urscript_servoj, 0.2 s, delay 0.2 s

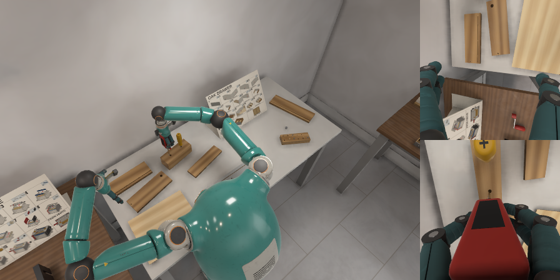R joints 112 33 -68 66 93 -98 -129, 570 -24 208, -1 0 -100, -99 -12 1, 35, tips 0 -27 144, 12 25 146, -12 26 146. L joints 143 109 -97 117 116 -84 37, 420 331 335, 28 -23 -93, -96 -2 -28, 126, tips 0 80 143, 12 -79 144, -12 -79 144. Torso joints 431. Base. Camera -287 307 1403, 48 -36 -80, -61 -79 -2
servoj([1.9586, 0.5844, -1.1922, 1.1584, 1.6268, -1.7187, -2.2533]) # right
rq_move(185) # right
set_thumb([0.000, -0.027, 0.144]) # right
set_index([0.012, 0.025, 0.146]) # right
set_middle([-0.012, 0.026, 0.146]) # right
servoj([2.4897, 1.9094, -1.6937, 2.0387, 2.0291, -1.4601, 0.6417]) # left
rq_move(0) # left
set_thumb([0.000, 0.080, 0.143]) # left
set_index([0.012, -0.079, 0.144]) # left
set_middle([-0.012, -0.079, 0.144]) # left
set_torso([0.431])
set_base([0.000, 0.000, 0.0000])

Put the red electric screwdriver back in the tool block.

servoj([1.9615, 0.5884, -1.1893, 1.1626, 1.6288, -1.7234, -2.2515]) # right
rq_move(214) # right
set_thumb([0.000, 0.016, 0.121]) # right
set_index([0.012, -0.011, 0.128]) # right
set_middle([-0.012, -0.010, 0.131]) # right
servoj([2.4911, 1.9100, -1.6926, 2.0394, 2.0294, -1.4613, 0.6425]) # left
